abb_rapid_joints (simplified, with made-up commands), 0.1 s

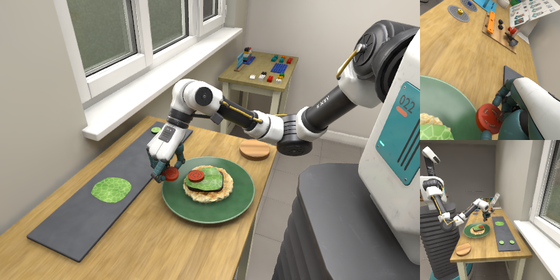R joints 10 30 116 58 -92 -35, 429 -251 86, 1 0 -100, 54 84 1, 25, tips 16 19 106, 16 75 108, 6 44 71, -9 41 63, -21 39 57. Torso joints 424. Base. Camera 318 292 582, 1 -82 -57, -100 -2 2
MoveAbsJ [9.9,29.6,116.3,58.4,-92.0,-35.2], v10, fine, tool0;
g_MoveTo 25.2;
Set_thumb [16.4,19.1,106.3];
Set_index [16.2,74.9,107.9];
Set_middle [6.4,43.6,71.2];
Set_ring [-9.5,40.8,63.3];
Set_little [-20.9,39.5,57.3];
Set_torso [424.4];
Set_base [0.0,0.0,0.0];

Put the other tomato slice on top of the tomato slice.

MoveAbsJ [0.7,44.2,122.0,72.2,-83.5,-37.6], v600, fine, tool0;
g_MoveTo 23.2;
Set_thumb [16.7,20.3,106.7];
Set_index [16.3,73.2,107.6];
Set_middle [6.4,43.7,71.5];
Set_ring [-9.5,40.9,63.7];
Set_little [-20.6,39.5,57.2];
Set_base [-0.2,0.1,0.0];
